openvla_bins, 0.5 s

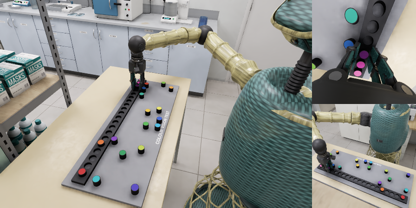R -104 -110 1108, -4 80 60, -97 -18 17, 32. Camera 1486, 4 -80 -60

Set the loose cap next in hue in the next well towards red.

128 119 115 128 128 128 81
